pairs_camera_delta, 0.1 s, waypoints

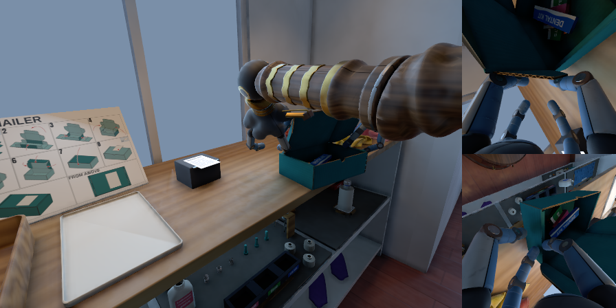R 430 -34 772, -57 81 16, -75 -59 30, 114, tips 0 -47 178, 15 8 179, -2 87 179, -12 0 179. L 136 -55 702, 29 37 88, 52 71 -47, 64, tips 0 42 179, 41 0 179, 0 -42 179, -41 0 178. Base. Camera 305, -6 -95 -30

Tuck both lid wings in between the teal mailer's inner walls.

R: position x=+1 y=+12 z=+4 rotation rx=+0.4 ry=+1.0 rz=-0.8 grip=-15 thumb thumb_x=+0 thumb_y=+0 thumb_z=+0 index index_x=-3 index_y=-7 index_z=+0 middle middle_x=+1 middle_y=-5 middle_z=+1 ring ring_x=+0 ring_y=+1 ring_z=+0 | L: position x=+1 y=+3 z=+2 rotation rx=+0.8 ry=-0.3 rz=+0.1 grip=-1 thumb thumb_x=+0 thumb_y=+0 thumb_z=+0 index index_x=+0 index_y=+0 index_z=+0 middle middle_x=+0 middle_y=+0 middle_z=+0 ring ring_x=+0 ring_y=+0 ring_z=+0 | base forward=+0 left=-1 turn_left=+0.0
